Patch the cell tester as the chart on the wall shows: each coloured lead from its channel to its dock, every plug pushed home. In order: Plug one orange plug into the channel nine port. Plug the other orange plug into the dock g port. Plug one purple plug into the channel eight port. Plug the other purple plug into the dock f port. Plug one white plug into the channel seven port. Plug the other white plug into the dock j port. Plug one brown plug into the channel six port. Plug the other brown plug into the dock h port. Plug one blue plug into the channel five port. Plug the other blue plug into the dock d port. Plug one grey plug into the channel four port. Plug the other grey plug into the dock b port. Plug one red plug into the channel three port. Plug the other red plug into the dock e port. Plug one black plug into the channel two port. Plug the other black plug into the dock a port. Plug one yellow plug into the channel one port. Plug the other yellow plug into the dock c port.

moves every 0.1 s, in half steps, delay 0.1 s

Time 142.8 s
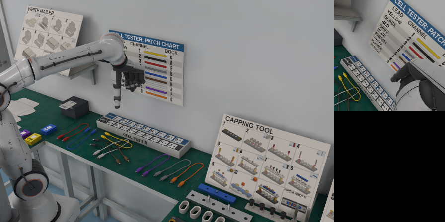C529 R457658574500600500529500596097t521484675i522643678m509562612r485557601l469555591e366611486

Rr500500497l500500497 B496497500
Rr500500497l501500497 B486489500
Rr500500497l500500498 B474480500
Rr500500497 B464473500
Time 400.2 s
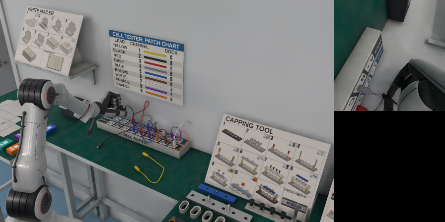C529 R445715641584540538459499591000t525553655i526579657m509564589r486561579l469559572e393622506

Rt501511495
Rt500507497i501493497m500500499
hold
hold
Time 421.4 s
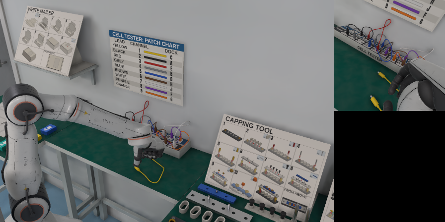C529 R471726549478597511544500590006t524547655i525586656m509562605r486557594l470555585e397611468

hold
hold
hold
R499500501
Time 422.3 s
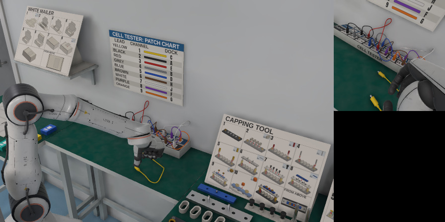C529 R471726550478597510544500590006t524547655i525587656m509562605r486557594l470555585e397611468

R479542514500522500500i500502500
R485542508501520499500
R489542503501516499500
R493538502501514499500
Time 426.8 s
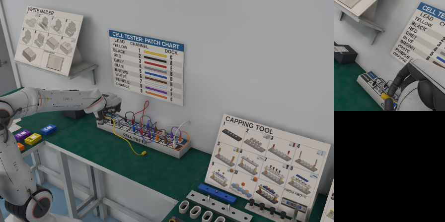C529 R426692590494594533520469593000t524553654i526578657m509564589r486561579l469560572e379611453

R443390529521484492500
R440390529521484492500
R436396528521484492500
R417412522520480481500
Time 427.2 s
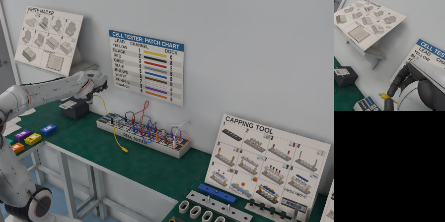C529 R413668597496589546506454589000t524553654i526578657m509564589r486561579l469560572e377612445

R404440518519476468500
R420482524514478458500
R453524536508484453500
R493556548503496459500
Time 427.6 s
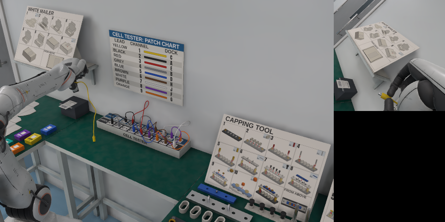C529 R396659603511582556479447582000t524553654i526578657m509564589r486561579l469560572e380614439

R525566553499508469500
R534560545498512482500
R531546537500516492500
R530542536501516490500
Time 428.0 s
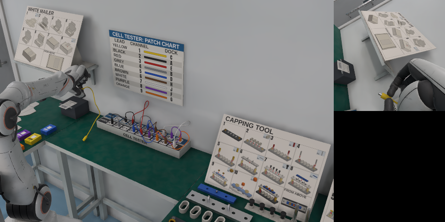C529 R402672614530579554473453584000t524553654i526578657m509564589r486561579l469560572e384611450

R533552541499514477500
R534560548494510465500
R536566550490506452500
R537568551488502445500
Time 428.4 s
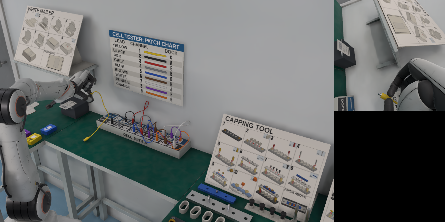C529 R409684624550572548472461588000t524553654i526578657m509564589r486561579l469560572e385610464

R543572554485500443500
R552574559485502443500
R565568563487506447500
R572560561490508458500
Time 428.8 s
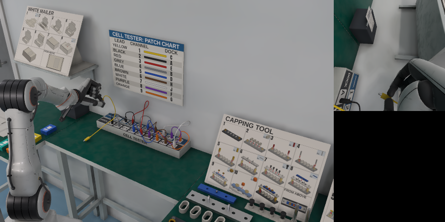C529 R421698636576550540461486591000t524553654i526578657m509564589r486561579l469560572e386614487

R570564554491508475500
R558570540493506490500
R533564520494504497500
R513552504496500499500
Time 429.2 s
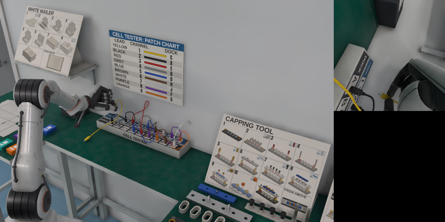C529 R434712647585541532465498594000t524553654i526578657m509564589r486561579l469560572e388623508

R504528498
R504508496500500500500t502511495i503488494
Rt501510496i502489495m500500499r499501499
Rt501506498i501493497
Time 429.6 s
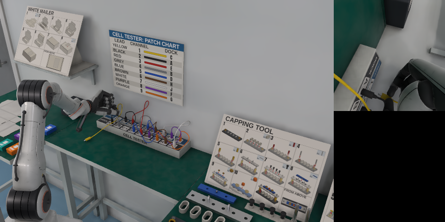C529 R435717647586541532465500594000t524553654i527578657m509564589r486561579l469560572e389625512

Rt501507497
hold
R504498498
hold
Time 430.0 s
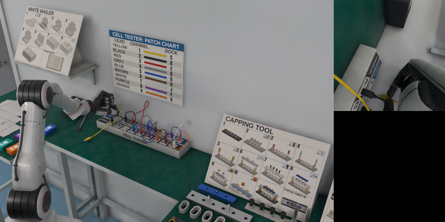C529 R435717647586541532465500594000t523552655i526578657m509564588r485561579l469560572e389625512

R503498497
hold
hold
R503514506
R503528514
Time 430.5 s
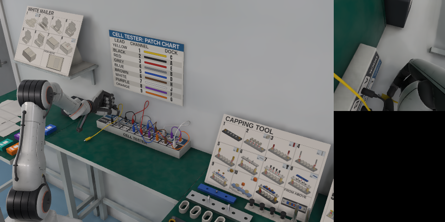C529 R435717647586541532465500594000t523552655i526578657m509564588r485561579l469560572e389625512

R502530510i502492496m500500501
R501520501t502509496i502490495
R500510497t502508496i502491495
R501506499t502507497i501492496
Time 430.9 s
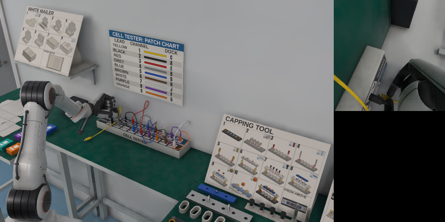C529 R435722649586541531466500594000t523552655i526578657m509564589r485561579l469560572e389628516

R503502500
R504500501t501508497
hold
R501500499t502507497
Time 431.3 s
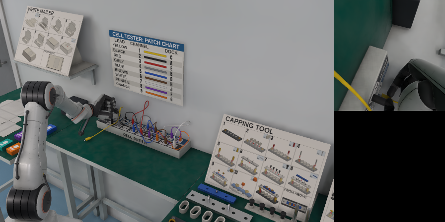C529 R436724649586541532465500594000t524552655i526578657m509564589r485561579l469560572e390629517

R501502499
R501506499
R500506497
R498508496t502508496
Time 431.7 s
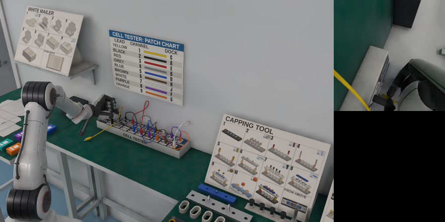C529 R436725649586541532465500594000t524552655i526578657m509564589r485561579l469560572e390629517

Rt502510496i502490495
Rt502511495i502489494
Rt503512494i503488493
Rt503514493i503486492
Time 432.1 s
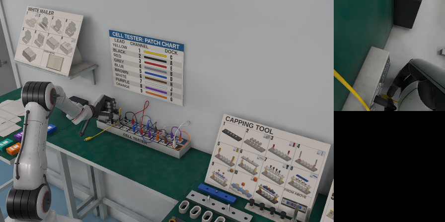C529 R436725649586541532465500594000t523552655i526578657m509564589r485561579l469560572e390629517

Rt503515493i503485491
hold
hold
hold
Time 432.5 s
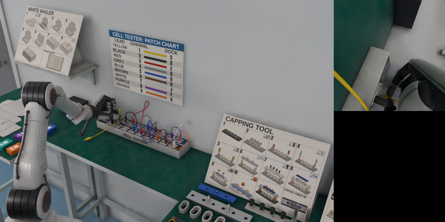C529 R436725649586541532465500594000t523553655i528578657m509564589r485561579l469560572e390629517

R501504496
hold
R500504494t503516492i501483490
R495504493t503517491
R495506493
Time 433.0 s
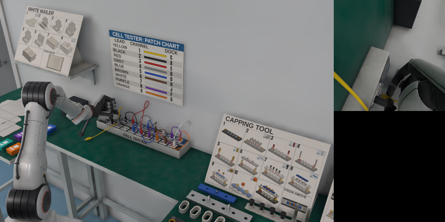C529 R436725649586541532465500594000t523553655i528578657m509564589r485561579l469560572e390629517

R495508493501500501500
R497512494
R497516494
R497520494
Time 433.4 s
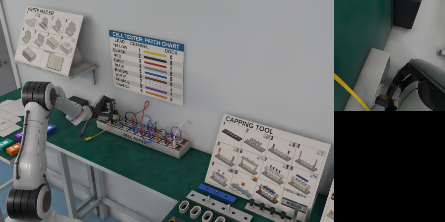C529 R435726649585541532465498594000t522553655i527578658m509564589r485561579l469560572e389629517

R498522493
R498524493
R500520494
R500520494
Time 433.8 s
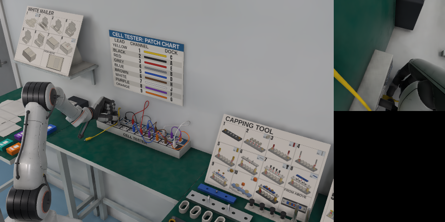C529 R435727649585541532465498594000t520553654i527578658m509564589r485561579l469560572e389630518

hold
R500518494
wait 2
R500514494t507514493i502485491m500500501r500500501l501499501
R501510496t506505497i500495495m500499507r501496504l500500504
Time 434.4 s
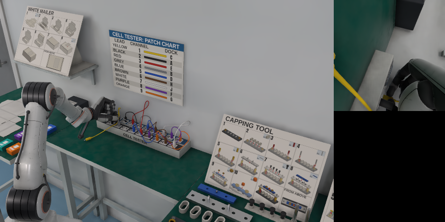C529 R435728649585541532465498594000t519553654i527579658m509564589r485561579l469560572e389630518

R501506496t505496500i498505498m499501510r501495509l501497509
R500502497499502499500t505494500i499508499m499499513r500498508l501497510
R500494497t503493501i499508500r500500505
R500488497t502495501i499504501m500499505r500500503l501499504
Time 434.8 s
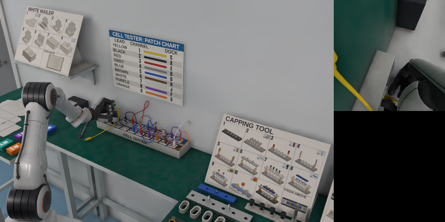C529 R435728649586541531466499594004t524549654i526585656m509563602r486557588l469556582e389630518

R495474493503498506500t501497500i499500500r500500503
R485454489505496515500t500498500i500499500r500500503
R471442481504494531500r500500503
R455446472500490547500
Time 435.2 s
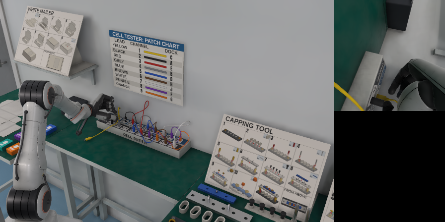C529 R432722647582547534464494593009t525544655i525587657m509562605r486557592l470556585e389627514

R448458465496488551500t500501500
R452472466490490546500t500502500
R462484470487488534500t500502500
R470486480489484520500
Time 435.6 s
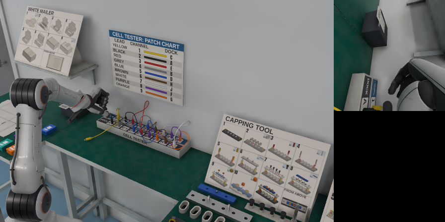C529 R420715641558572537460486591008t525545655i525587657m509562605r486557594l470556585e390618499

R474490478489482512500
R474494476486482512500
R472492471484486520500
R469492466480490533500
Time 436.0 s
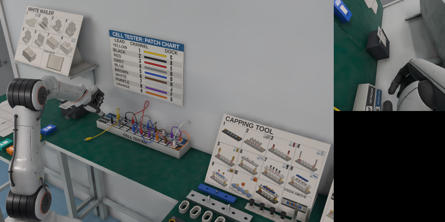C529 R413714636545581537450489586007t525546655i525587657m509562605r486557594l470556585e390616494

R466490460476494543500
R467492456474498549500
R471496454469500551500
R483508454467502551500
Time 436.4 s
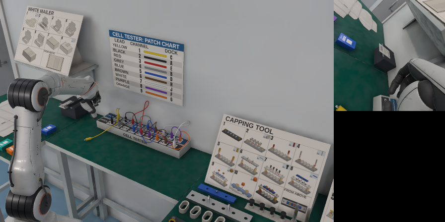C529 R404713626516596522451489586007t525546655i525587657m509562605r486557594l470556585e392615491

R498522458464502548500
R522538474463504542500
R535548492470506532500
R534552504480504519500
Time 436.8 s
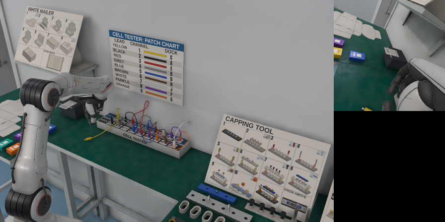C529 R403718618484599497456496590007t525546655i525587657m509562605r486557594l470556585e398619499

R523542510489502509500
R512524505
hold
hold
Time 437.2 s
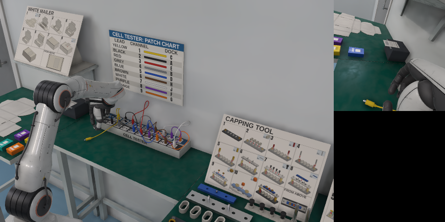C529 R407726619478597489457500590007t525546655i525587657m509562605r486557594l470556585e404625508

hold
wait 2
R499498499
hold
hold
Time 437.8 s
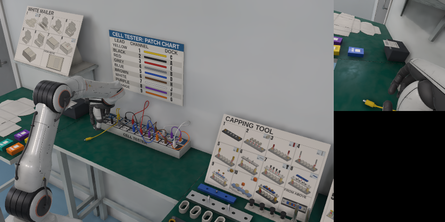C529 R407726619478597490457500590007t525546655i525587657m509562605r486557594l470556585e404625508

R485516489500498500500t500499500i500501500
R471536481500494500500
R470544480500494500500
R481542485500494500500
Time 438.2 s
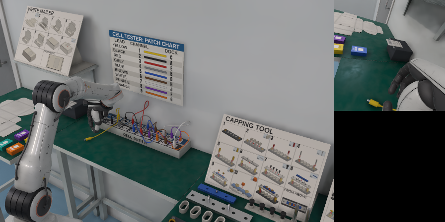C529 R404730617478597489455500589008t525546655i525588657m509562605r486557594l470556585e403625508

R490540490
R493538493500496500500
R494532495
R497526497
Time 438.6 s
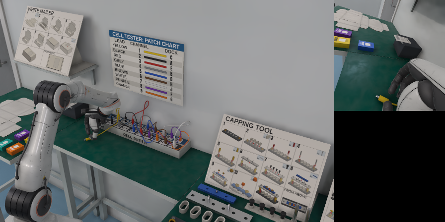C529 R400739615479597488452500588009t525545655i525588657m509562605r486557594l470556585e404626510

R500514497
hold
hold
Rt499505500i500495500
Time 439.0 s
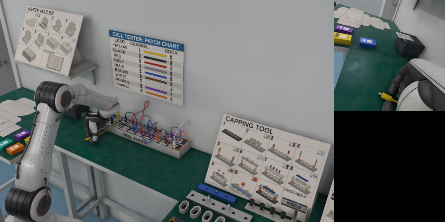C529 R400742614479597488452500588008t525546654i525588657m509562605r486557594l470556585e404627512

R500498497
Ri500495500
Rt500503500i500495500
Ri500495500
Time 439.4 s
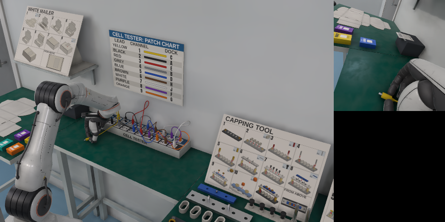C529 R400742614479597488452500588001t524550654i525583657m509562605r486557594l470556585e404627511

Rt500498500i500499500
Rt501502499i501497498m500500499r500501499l500500499
Rt501507497i501493496m500500496r500500496l500500496
Rt502511495i502490494m500500495r500500496l501500496
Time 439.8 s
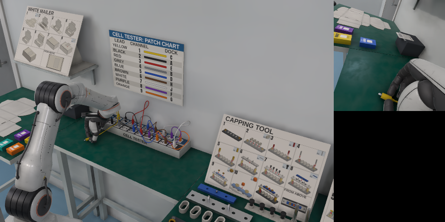C529 R400742614479597488452500588000t524551654i526581656m509562604r486557593l470556584e404627511

Rm500500495r500500496l501501496
R500494500t501510496i502490496m500500496r500500496l501501496
R500488500m500500496r500500496
R501476499m500500496r499501496l500501497
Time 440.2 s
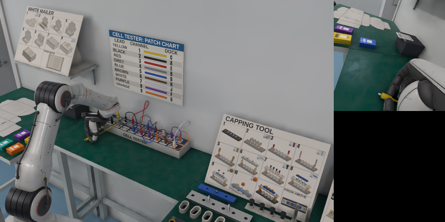C529 R400742614479597488452500588000t524552654i526579656m509562598r486557587l470557578e404627511

R500466497m500500496r499501496l500501497
R500462497m500500496r500501496l500501497
R499466499m500500496r500501497l500501497
R499480499
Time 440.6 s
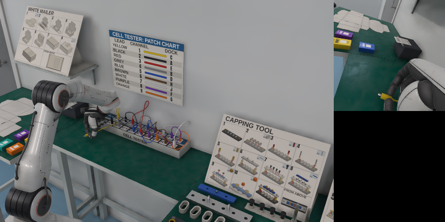C529 R400735614479597488452500588000t524552654i526579657m509562592r486558582l469558574e403625509

Rm500502498r499502498l500501498
R501498499
hold
Rr500502499
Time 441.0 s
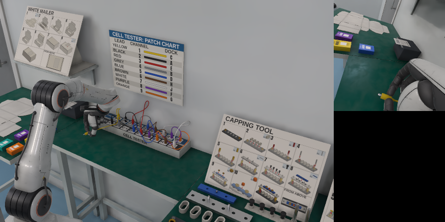C529 R400734614479597488452500588000t524552654i526579657m509564589r486559580l469559572e403625508

hold
R498480496503500500500
R497448492508500497500
R495422487517500491500
R492416485526502483500
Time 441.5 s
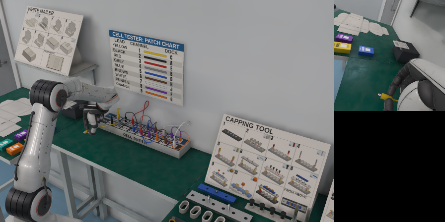C529 R400729614480598491452498588000t524552654i526579657m509564589r486561579l469559572e401623505

R494418483534506475500
R501426482537508469500
R518442481535510462500
R538464483534514455500
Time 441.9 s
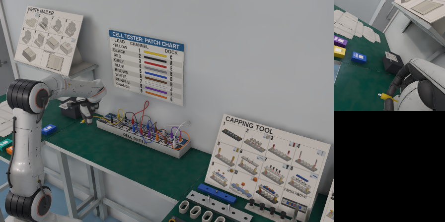C529 R400711612497599516454485587000t524552654i526579657m509564589r486561579l469559572e393613484

R550482484528516452500
R553494487521518457500
R552498491514522467500
R545500493509524478500
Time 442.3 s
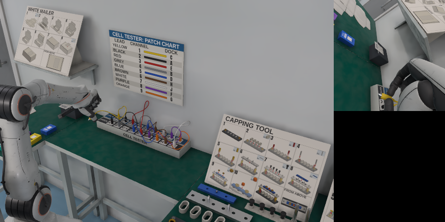C529 R411705611531588535458480589000t524552654i526579657m509564589r486561579l469559572e387611469

R541504494506526484500
R541506497506526484500
R547510502505524474500
R556516511500522462500
